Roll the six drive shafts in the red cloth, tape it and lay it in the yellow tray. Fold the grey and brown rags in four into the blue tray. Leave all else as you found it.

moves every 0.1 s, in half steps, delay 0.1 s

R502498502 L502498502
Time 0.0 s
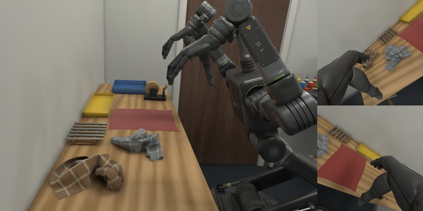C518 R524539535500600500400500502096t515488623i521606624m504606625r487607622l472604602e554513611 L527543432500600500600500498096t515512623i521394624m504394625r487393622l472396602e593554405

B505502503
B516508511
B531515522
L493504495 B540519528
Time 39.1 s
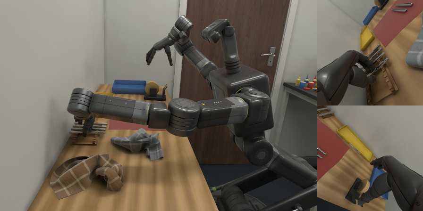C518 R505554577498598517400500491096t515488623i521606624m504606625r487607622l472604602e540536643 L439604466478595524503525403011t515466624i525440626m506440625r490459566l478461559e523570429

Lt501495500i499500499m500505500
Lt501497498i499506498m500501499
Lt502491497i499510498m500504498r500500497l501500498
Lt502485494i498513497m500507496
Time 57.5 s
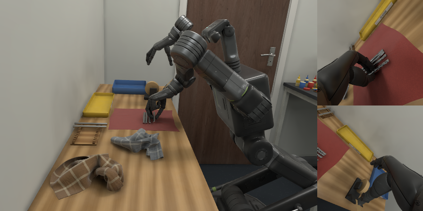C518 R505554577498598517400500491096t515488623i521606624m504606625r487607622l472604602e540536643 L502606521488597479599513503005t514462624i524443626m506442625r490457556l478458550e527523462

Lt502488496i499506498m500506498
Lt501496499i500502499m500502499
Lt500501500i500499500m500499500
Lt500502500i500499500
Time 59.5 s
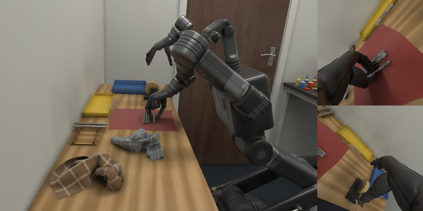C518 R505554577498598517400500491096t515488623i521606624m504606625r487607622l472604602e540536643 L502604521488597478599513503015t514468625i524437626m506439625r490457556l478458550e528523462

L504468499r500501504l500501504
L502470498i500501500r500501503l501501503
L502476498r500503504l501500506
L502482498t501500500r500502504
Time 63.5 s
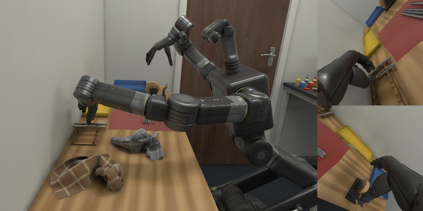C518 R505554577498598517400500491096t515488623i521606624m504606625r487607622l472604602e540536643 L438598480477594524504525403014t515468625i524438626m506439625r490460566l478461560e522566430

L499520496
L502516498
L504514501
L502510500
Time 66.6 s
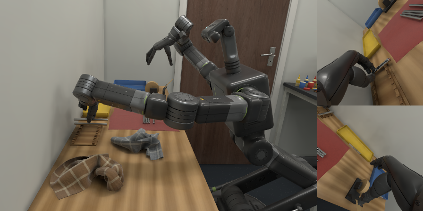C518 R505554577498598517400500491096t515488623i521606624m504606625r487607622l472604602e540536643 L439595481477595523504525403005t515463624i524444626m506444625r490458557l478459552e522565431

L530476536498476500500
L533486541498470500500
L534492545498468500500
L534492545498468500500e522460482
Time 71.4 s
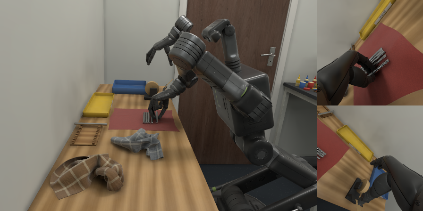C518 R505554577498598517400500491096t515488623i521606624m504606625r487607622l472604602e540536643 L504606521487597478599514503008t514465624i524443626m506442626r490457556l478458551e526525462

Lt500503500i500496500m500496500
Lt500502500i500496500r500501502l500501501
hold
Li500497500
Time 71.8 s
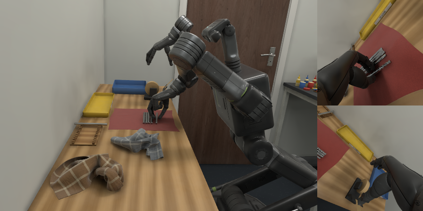C518 R505554577498598517400500491096t515488623i521606624m504606625r487607622l472604602e540536643 L504605521487597478599514503013t514467624i524439625m506439625r490458557l478459551e526525462

Li500499500r500500501l501500501
hold
hold
Lt501501500i500501500r500502503l500500502
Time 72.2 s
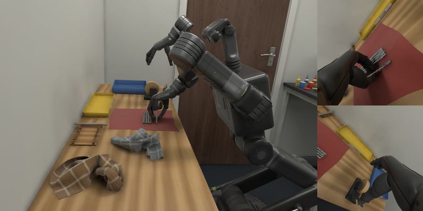C518 R505554577498598517400500491096t515488623i521606624m504606625r487607622l472604602e540536643 L504605521487597478599514503014t514467624i524437625m506438625r490458558l478459553e526525462

L500496498r500502504l500500503
L502492498l500500503
L502484498r500501503l501502503
L502476498r500500502l501502503
L502470498r500500502l501501503
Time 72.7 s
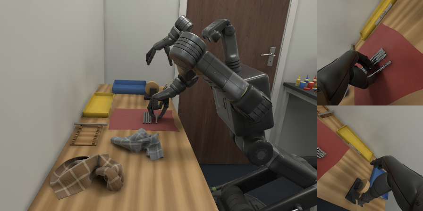C518 R505554577498598517400500491096t515488623i521606624m504606625r487607622l472604602e540536643 L504604521487597478599514503015t515468624i524438625m506438625r490460563l478459556e527524462

L502468498r500500502l500500502
L502472498r500500502e514484492
L502480498l500500501
L502486498
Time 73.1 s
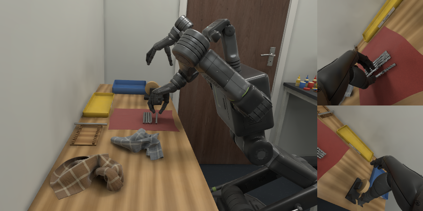C518 R505554577498598517400500491096t515488623i521606624m504606625r487607622l472604602e540536643 L504598521487597478599514503015t515468624i524438625m506438625r490460565l479461559e529521460

hold
hold
hold
L495498495500504500500
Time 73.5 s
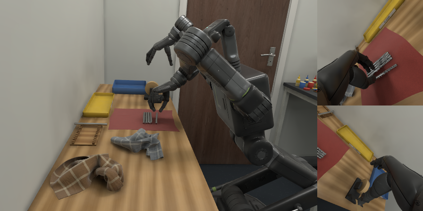C518 R505554577498598517400500491096t515488623i521606624m504606625r487607622l472604602e540536643 L504597521487597478599514503015t515468624i524438625m506438625r490460566l479461560e530520460

L485496493500510500500
L472494489500518500500
L460492487502524502500
L452492485502530502500
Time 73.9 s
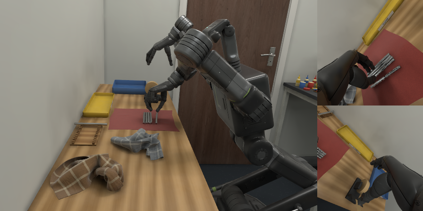C518 R505554577498598517400500491096t515488623i521606624m504606625r487607622l472604602e540536643 L500596519485597479599513494015t515468624i524438625m506438625r490460566l479461560e530522455

L450492485502532502500
L448492482502532502500e509520439
L448490482502532502500
L446490482502532502500
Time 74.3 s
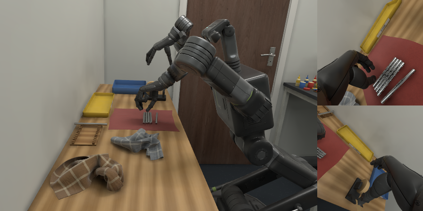C518 R505554577498598517400500491096t515488623i521606624m504606625r487607622l472604602e540536643 L489595516480597484595515472015t515468624i524438625m506438625r490460566l479461560e531526443

L448492482502532502500
L446490482504532503500
L446490482504532503500
L446490482502532502500e508522465
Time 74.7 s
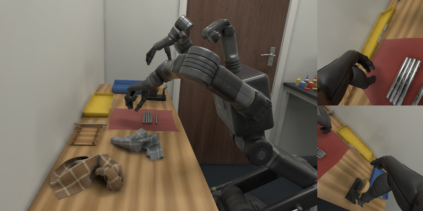C518 R505554577498598517400500491096t515488623i521606624m504606625r487607622l472604602e540536643 L477594513476597491586516451015t515468624i524438625m506438625r490460566l479461560e533532432

L448490482502534502500e507518475
L448490482501532504500
L446490482501532504500
L446492482502532502500
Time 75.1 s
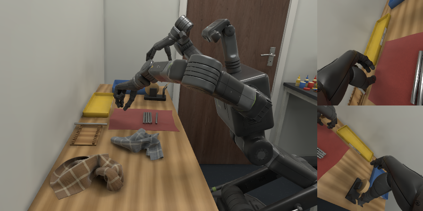C518 R505554577498598517400500491096t515488623i521606624m504606625r487607622l472604602e540536643 L465592510473596497572518432015t515468624i524438625m506438625r490460566l479461560e534536427

L448490482502532502500
L449492480502534502500
L451494477501534504500
L457502470501532504500
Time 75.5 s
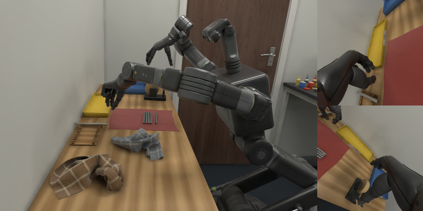C518 R505554577498598517400500491096t515488623i521606624m504606625r487607622l472604602e540536643 L454591506473596505554520418015t515468624i524438625m506438625r490460566l479461560e531544425

L462506463502532502500
L467510457502534502500
L469512456504534503500
L469512456504532503500
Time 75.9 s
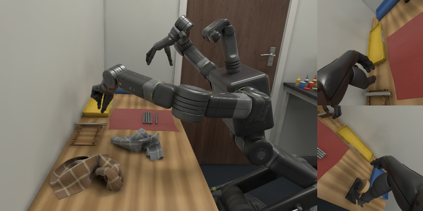C518 R505554577498598517400500491096t515488623i521606624m504606625r487607622l472604602e540536643 L446592499473595513533522408015t515468624i524438625m506438625r490460566l479461560e528557424

L469512458504532503500
L469514460502532502500
L472516462502528500500
L481518472502522500500
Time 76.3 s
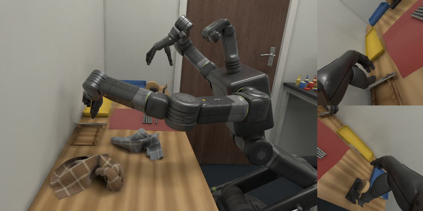C518 R505554577498598517400500491096t515488623i521606624m504606625r487607622l472604602e540536643 L439596490476595521511524404015t515468624i524438625m506438625r490460566l479461560e523566429

L489520482502514502500
L496520491500506502500e491506515
L501520496e497504506
L502516498e497506504
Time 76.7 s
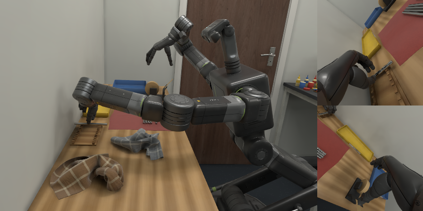C518 R505554577498598517400500491096t515488623i521606624m504606625r487607622l472604602e540536643 L437600487478594524502525403015t515468624i524438625m506438625r490460566l479461560e519569435

L502514498e497508504
L502512498
L502508500
hold
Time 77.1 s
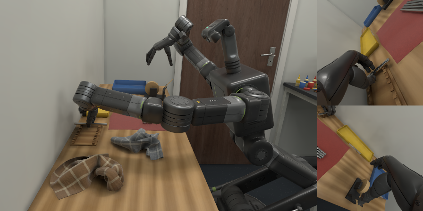C518 R505554577498598517400500491096t515488623i521606624m504606625r487607622l472604602e540536643 L437604487478594524503525403014t515468624i524438625m506438625r490460566l479461560e520570435

hold
hold
Lt501499501i500503500m500503500
Lt501497501i500505500m500505500
Lt501496501i500505500m500505500
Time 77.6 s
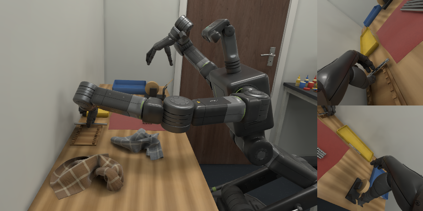C518 R505554577498598517400500491096t515488623i521606624m504606625r487607622l472604602e540536643 L437604487478594524503525403013t514468624i524440625m506440626r490460566l479461560e520570435

Lt501495500i500506500m500505500
Lt501498500i500502500m500505500
Lt501495499i499502499m500502499
Lt501488496i498505498m500504497r500499498l500500498
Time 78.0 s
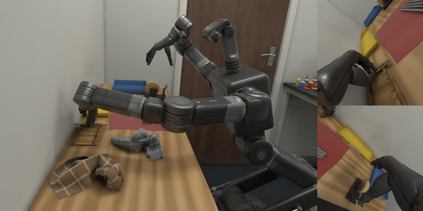C518 R505554577498598517400500491096t515488623i521606624m504606625r487607622l472604602e540536643 L437603487478594524503525403007t514466625i525443626m506444626r490460566l479461560e520570435

Lt502482494i498508497m500506496r500500497
Lt502481493i498509497m500508496l501500497
Lr500500497
Lm499509496r500500497l501499498
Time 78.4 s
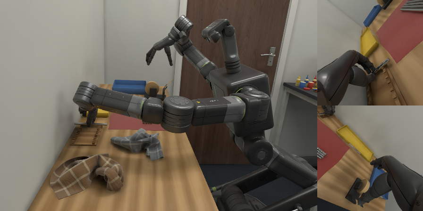C518 R505554577498598517400500491096t515488623i521606624m504606625r487607622l472604602e540536643 L437604487478594524503525403005t514463624i524444626m507444625r490460563l479461557e520570435

Ll501499498
Lr500500497l500500498
Ll500500498
L502494500
L502490500r500499497l500499498
L504480501t502485495i499508497m500507497l500499498
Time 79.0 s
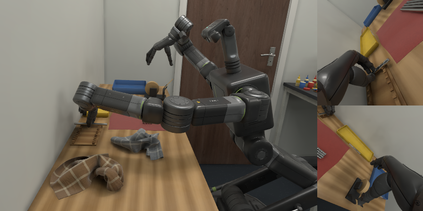C518 R505554577498598517400500491096t515488623i521606624m504606625r487607622l472604602e540536643 L437603487478595524503525403005t514464624i524444626m506444625r490460559l479460554e520570435

L506470501
L509460506r500499499l500499499
L514454511500498500500t502484494m499508496l500499499
L521458520498492500500t502482494i498508497m499509496r499498499
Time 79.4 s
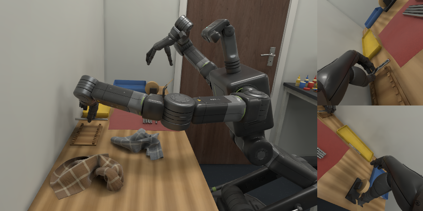C518 R505554577498598517400500491096t515488623i521606624m504606625r487607622l472604602e540536643 L438598488478594524503525403005t514464625i524444626m507444625r490459557l478459552e520568435

L525466529498484500500
L530478536498476500500e521476465
L533486541498470500500
L534490545498468500500
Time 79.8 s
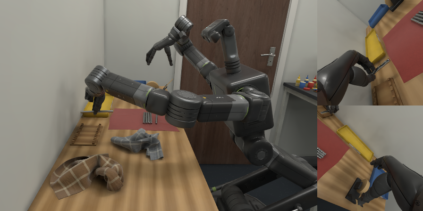C518 R505554577498598517400500491096t515488623i521606624m504606625r487607622l472604602e540536643 L443592494475595519516523404004t514464625i524444626m507444626r490457556l478458551e523563429

L534492545498468500500
L534492545498468498500
L534492545498468498500
L537494541498468500500e515434509
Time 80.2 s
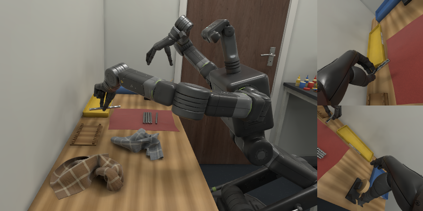C518 R505554577498598517400500491096t515488623i521606624m504606625r487607622l472604602e540536643 L449591503473596511538521410004t514464625i524444626m507444626r490457556l478458551e528555425

L542496538498466500500
L550498529498466498500
L557502523500468498500
L560504515500468498500
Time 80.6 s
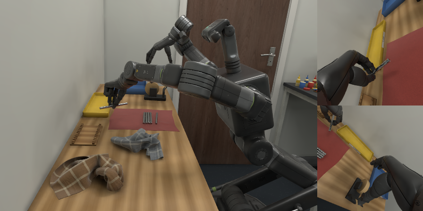C518 R505554577498598517400500491096t515488623i521606624m504606625r487607622l472604602e540536643 L458591510471596503558519421004t514464625i524444626m507444626r490457556l478458551e531541427

L563506512501466496500e519450516
L565506512499466496500
L563506514498466498500
L563504514500466498500
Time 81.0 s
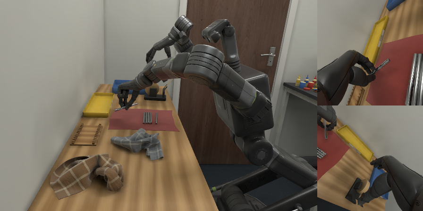C518 R505554577498598517400500491096t515488623i521606624m504606625r487607622l472604602e540536643 L471593513473596496575518436004t514464625i524444626m507444626r490457556l478458551e535530430

L565506512500466498500
L563504512498468498500t503482493e499470538
L563506512498468498500e498468546
L563506512498468498500e497470552
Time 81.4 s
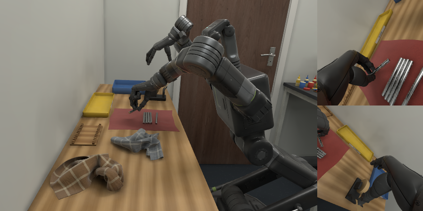C518 R505554577498598517400500491096t515488623i521606624m504606625r487607622l472604602e540536643 L484594516476596489588517455004t515464625i524444626m507444626r490457556l478458551e535525436

L563508512498466498500e494474556
L563506512498466498500e497472560
L563506512501468496500e497478562
L563506512498468498500e484496556
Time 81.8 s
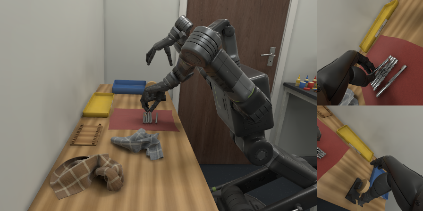C518 R505554577498598517400500491096t515488623i521606624m504606625r487607622l472604602e540536643 L497596518480597483596515477004t515463624i524444626m507444626r490457556l478458551e535519447

L561506511498468498500e470518551
L553512510498472498500e465528544
L541514508500478498500e476520542
L528520503500488498500
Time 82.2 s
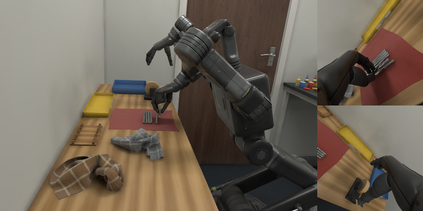C518 R505554577498598517400500491096t515488623i521606624m504606625r487607622l472604602e540536643 L508598521486597479599514498004t515463624i524444626m507444626r490457556l478458551e530521458

L514522501500494498500
L506524499
L500522498
L496514497
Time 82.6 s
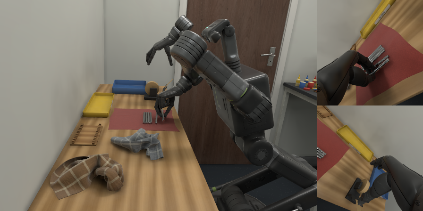C518 R505554577498598517400500491096t515488623i521606624m504606625r487607622l472604602e540536643 L511603521488597479599513503004t515463624i524444626m507444626r490457556l478458551e527523463

L494508499
L492502499
L490498498
L488496498
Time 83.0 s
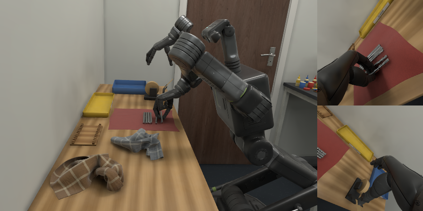C518 R505554577498598517400500491096t515488623i521606624m504606625r487607622l472604602e540536643 L509605521488597479599513502004t515464624i524444626m507444626r490457556l478458551e526525463

L488498498
L492498497
L496498497
hold
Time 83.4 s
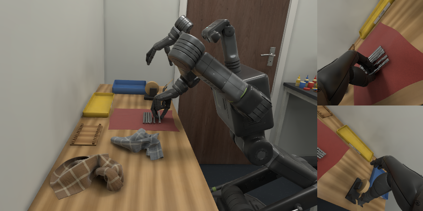C518 R505554577498598517400500491096t515488623i521606624m504606625r487607622l472604602e540536643 L507605521488597479599513502004t515464624i524444626m507444626r490457556l478458551e526525462

hold
hold
hold
Lt501491498i499504499m499505498
Lt501500500i500501500m500501500
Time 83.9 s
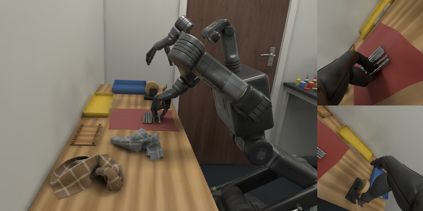C518 R505554577498598517400500491096t515488623i521606624m504606625r487607622l472604602e540536643 L507605521488597479599513502004t515464624i524444626m507444626r490457556l478458551e526526462

Lt500501500i500499500m500499500
Lt500501500i500498500m500498500
Lt500501500i500497500m500497500
Lt500502500i500496500m500496500
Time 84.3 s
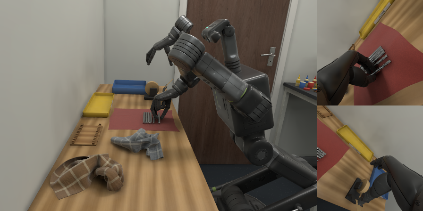C518 R505554577498598517400500491096t515488623i521606624m504606625r487607622l472604602e540536643 L507605521488597479599513502008t515466625i524442626m506443626r490457556l478458551e526526462

Lt500503500i500496500m500496500r500500503l501502503
Lr500501504l500501503
Lr500502507l501502505
Lr500501504l500501503
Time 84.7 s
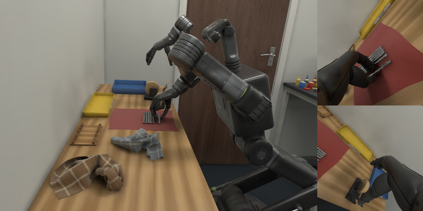C518 R505554577498598517400500491096t515488623i521606624m504606625r487607622l472604602e540536643 L507605521488597479599513502015t515468625i524439626m506438626r490458559l478459554e526526462

Li499500500r500499504l500500502
Lr500500502l500500502
Lr500500502
hold
Lt500500499r500500501l501500502
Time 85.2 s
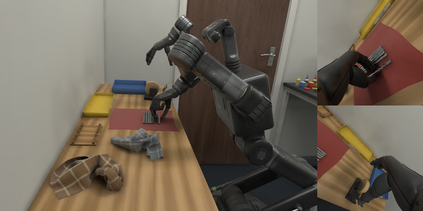C518 R505554577498598517400500491096t515488623i521606624m504606625r487607622l472604602e540536643 L507605521488597479599513502015t515468625i523438626m506438626r490459564l478460558e526526462

Lr500501501
hold
L502496498r500501501l500501501
L502490498
L502482498
L502476498
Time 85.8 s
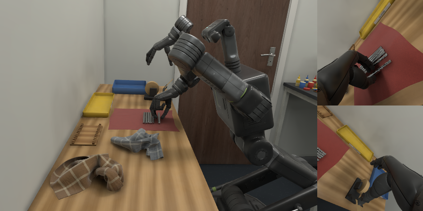C518 R505554577498598517400500491096t515488623i521606624m504606625r487607622l472604602e540536643 L507605521488597479599513502015t515468624i523438626m506438626r490460566l478461560e526525462

L502470498
L502468498e515482495
L502472498
L502480498
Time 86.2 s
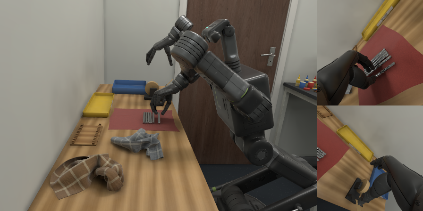C518 R505554577498598517400500491096t515488623i521606624m504606625r487607622l472604602e540536643 L507599521488597479599513503015t515468624i523438626m506438626r490460566l478461560e528523460

L502488498
hold
hold
hold
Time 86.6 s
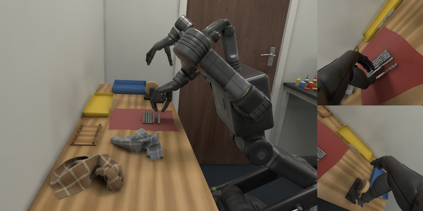C518 R505554577498598517400500491096t515488623i521606624m504606625r487607622l472604602e540536643 L507597521488597479599513503015t515468624i523438626m506438626r490460566l478461560e529521459

L500498498
R498498498 L498498498 B498500500
R494498497 L494498497 B497500500
R492498497 L492498499 B495500500
R489496496 L488498498 B493500500
R484498497 L484500497 B491500500
